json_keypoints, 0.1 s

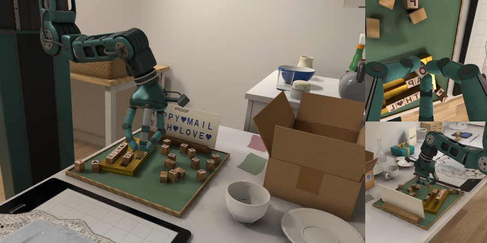R 424 16 79, 22 -35 -91, -22 -92 31, 12, tips 0 -18 152, 7 4 149, -15 9 152. Base. Camera 923 -443 399, -60 72 -35, 75 65 8
{"arm": {"points": [397.5, 59.0, 187.9, 427.2, 31.4, 73.8, 420.0, 1.5, 83.8], "thumb": [0.0, -17.8, 152.1], "index": [7.2, 4.2, 148.9], "middle": [-14.9, 8.6, 151.8]}, "base": [0.0, 0.0, 0.000]}

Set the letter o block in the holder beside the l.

{"arm": {"points": [356.1, 91.7, 186.1, 373.0, 47.7, 75.3, 365.5, 30.7, 82.7], "thumb": [0.0, -12.1, 149.8], "index": [6.7, 4.2, 148.8], "middle": [-7.9, 4.6, 148.7]}, "base": [-0.2, 0.0, 0.000]}
